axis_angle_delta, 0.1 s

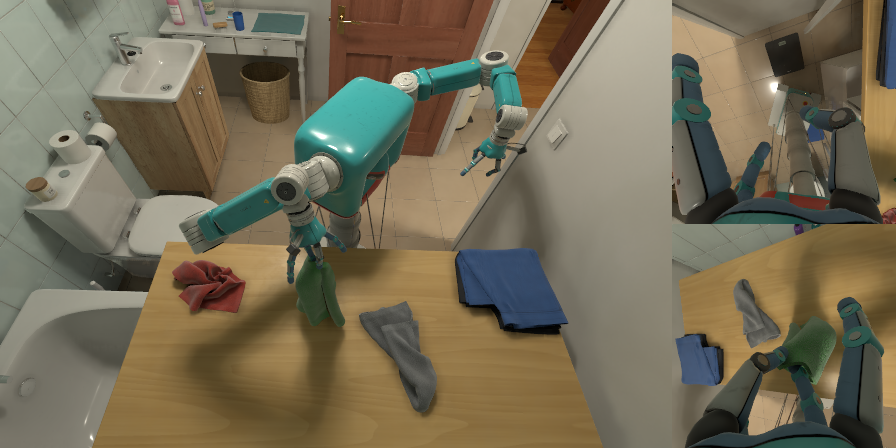R 184 -486 1178, 46 -20 -87, -80 32 -50, 0, tips 0 -3 124, 75 0 122, 0 11 125, -75 0 122. L 416 211 1060, 0 0 -100, 87 -49 0, 50, tips 0 32 123, 96 0 108, 0 -32 123, -96 0 108. Base. Camera 393 -787 1881, -28 50 -82, 84 54 4

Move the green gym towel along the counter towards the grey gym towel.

right position: 0.9 -1.5 -1.4; rotation: -0.36 -0.35 -0.86 1.1; gripper: 0.0; thumb: 0.0 2.6 -1.9; index: 0.0 0.0 0.0; middle: 0.0 -3.6 -2.9; ring: 0.0 0.0 0.0
left position: 0.0 0.0 0.0; thumb: 0.0 0.0 0.0; index: 0.0 0.0 0.0; middle: 0.0 0.0 0.0; ring: 0.0 0.0 0.0
base: 0.0 0.0 0.0
